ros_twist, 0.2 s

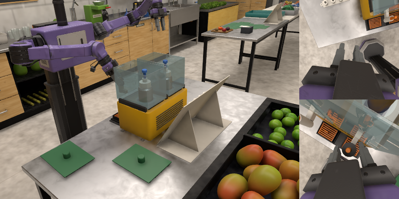R 532 -7 229, 37 33 -87, 67 -74 0, 49. L 475 428 427, 27 -12 -96, -40 -92 0, 26. Base. Camera 1455 -805 718, -60 66 -45, 76 65 -4

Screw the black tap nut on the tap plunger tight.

right_twist: {linear: {x: -0.001, y: 0.001, z: -0.002}, angular: {x: 0.00, y: 0.00, z: 0.00}}
right_gripper: {position: 0.049}
left_twist: {linear: {x: 0.000, y: 0.000, z: 0.000}, angular: {x: 0.00, y: 0.00, z: 0.00}}
left_gripper: {position: 0.026}
cmd_vel: {linear: {x: 0.000, y: 0.000}, angular: {z: 0.00}}
